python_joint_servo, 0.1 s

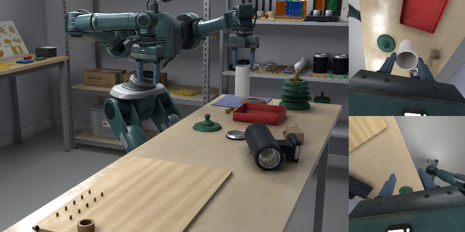R joints 131 67 -124 94 -75 94 103, 444 -409 988, 0 0 -100, -99 -17 0, 61. L joints 104 -3 -90 44 101 -99 -19, 561 -16 1003, -1 0 -100, 93 38 -1, 56. Torso joints 314. Base. Camera 1691 -1503 1311, -69 67 -27, 70 71 -1
right.servo_j([2.295, 1.163, -2.168, 1.639, -1.301, 1.637, 1.806])
right.gripper.move(0.061)
left.servo_j([1.808, -0.053, -1.576, 0.775, 1.757, -1.729, -0.340])
left.gripper.move(0.056)
torso.move(0.314)
base.move(0.000, 0.000, 0.000)

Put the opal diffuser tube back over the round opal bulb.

right.servo_j([2.293, 1.163, -2.168, 1.640, -1.302, 1.635, 1.807])
left.servo_j([1.880, 0.026, -1.588, 0.820, 1.814, -1.776, -0.364])
left.gripper.move(0.053)
torso.move(0.315)
